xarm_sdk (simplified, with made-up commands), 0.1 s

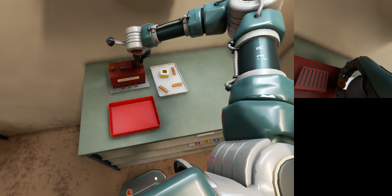R 609 -210 120, -1 0 -100, 84 -54 -1, 20, tips 16 29 124, 23 64 125, 6 63 124, -10 41 57, -21 40 52. Base. Head -24 57. Camera 118 -31 605, 49 -22 -84, -41 -91 0
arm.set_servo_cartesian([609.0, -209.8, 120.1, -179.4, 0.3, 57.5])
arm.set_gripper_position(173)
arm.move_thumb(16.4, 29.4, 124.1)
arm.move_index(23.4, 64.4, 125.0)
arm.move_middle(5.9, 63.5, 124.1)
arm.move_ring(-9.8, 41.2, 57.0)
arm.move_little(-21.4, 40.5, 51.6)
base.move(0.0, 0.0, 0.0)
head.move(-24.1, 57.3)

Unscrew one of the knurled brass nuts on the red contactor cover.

arm.set_servo_cartesian([610.5, -211.3, 121.6, -179.9, -0.2, 84.7])
arm.set_gripper_position(45)
arm.move_thumb(15.2, 39.2, 121.9)
arm.move_index(22.5, 59.0, 123.8)
arm.move_middle(5.8, 61.3, 123.2)
arm.move_ring(-9.9, 41.7, 56.4)
arm.move_little(-21.0, 40.4, 51.9)
